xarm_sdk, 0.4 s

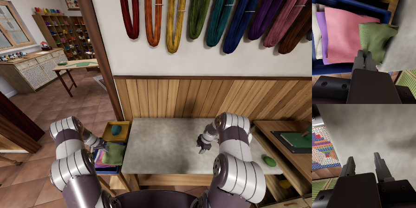R 434 -319 969, -1 6 -100, 100 0 -1, 46. L 444 392 930, 8 -30 -95, 0 -95 30, 7. Base. Camera 41 12 1717, 78 0 -63, 0 -100 1
right.set_servo_cartesian([433.9, -318.8, 969.3, -179.5, -3.2, 90.3])
right.set_gripper_position(415)
left.set_servo_cartesian([443.6, 391.8, 930.1, 162.6, -4.6, 1.5])
left.set_gripper_position(67)
base.move(0.0, 0.0, 0.0)

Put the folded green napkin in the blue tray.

left.set_servo_cartesian([442.4, 426.6, 915.4, 165.1, -5.0, 1.7])
left.set_gripper_position(46)
base.move(-0.2, -0.1, 0.0)
